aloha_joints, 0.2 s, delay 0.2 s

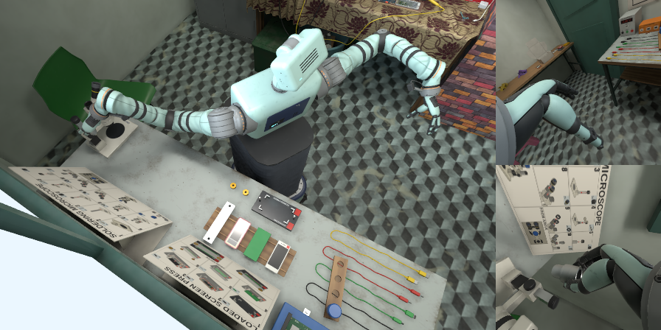R joints -38 32 121 108 77 -125 -4, -206 -688 299, -66 -30 -69, 46 -89 -6, 26, tips 16 23 106, 18 63 107, 3 61 107. L joints -28 81 56 119 116 -75 48, 403 435 229, 5 -31 -95, -100 -10 -2, 81, tips 13 10 103, 18 -89 104, 3 -90 105. Torso joints 170. Base. Camera 667 -418 1159, -43 18 -89, 48 87 -5
[-0.490, 1.407, 0.970, 2.077, 2.032, -1.317, 0.845, 1.00, 0.013, 0.010, 0.103, 0.018, -0.089, 0.104, 0.003, -0.090, 0.105, -0.668, 0.565, 2.106, 1.878, 1.339, -2.179, -0.064, 0.33, 0.016, 0.023, 0.106, 0.018, 0.063, 0.107, 0.003, 0.061, 0.107, 0.170, 0.000, 0.000, 0.000]

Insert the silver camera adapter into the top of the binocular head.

[-0.490, 1.407, 0.968, 2.077, 2.030, -1.316, 0.845, 1.00, 0.013, 0.010, 0.103, 0.018, -0.089, 0.104, 0.003, -0.090, 0.105, -0.762, 0.596, 2.219, 1.601, 1.110, -2.018, -0.105, 0.14, 0.016, 0.046, 0.098, 0.018, 0.051, 0.104, 0.003, 0.051, 0.104, 0.171, 0.000, 0.000, 0.000]
